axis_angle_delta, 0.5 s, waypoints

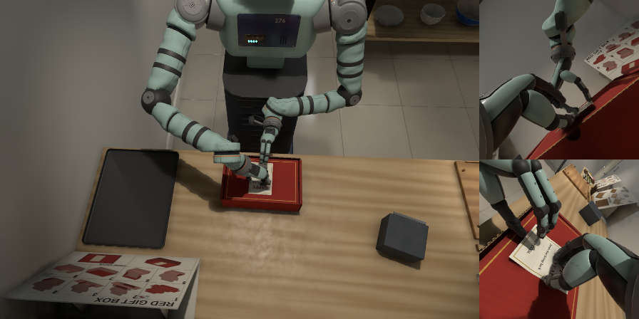R 471 -16 947, -1 -6 -100, 18 98 -6, 29, tips 13 18 105, 18 60 105, 3 60 105. L 405 4 964, 82 -12 -56, -56 1 -83, 23, tips 13 -19 105, 17 -55 105, 3 -55 105. Base. Camera 870 -21 1924, -43 -5 -90, -6 100 -3

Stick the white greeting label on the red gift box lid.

right position: 0.0 -0.2 -0.7; rotation: -0.91 0.40 0.06 0.8; gripper: 3.2; thumb: 0.0 -0.1 0.0; index: 0.0 0.3 0.1; middle: 0.0 0.4 0.2
left position: -3.5 0.5 0.0; rotation: 0.26 0.94 0.22 0.1; gripper: 1.8; thumb: 0.0 -0.4 0.0; index: 0.0 0.0 0.0; middle: 0.0 0.0 0.0
base: 0.0 0.0 0.0
